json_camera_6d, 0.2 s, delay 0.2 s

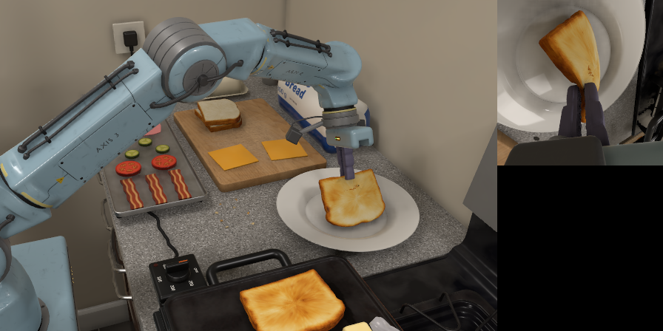R 184 13 1017, 14 98 15, 31 10 -94, 5. Base. Camera 626, 1 -85 -52
{"arm": {"position": [0.184, 0.013, 1.017], "rotation": [0.939, -0.182, 0.292, 0.313, 0.101, -0.944], "gripper": 0.005}, "base": [0.000, 0.000, 0.000]}

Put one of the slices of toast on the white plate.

{"arm": {"position": [0.175, 0.038, 1.060], "rotation": [0.939, -0.182, 0.292, 0.313, 0.101, -0.944], "gripper": 0.007}, "base": [0.000, 0.000, 0.000]}
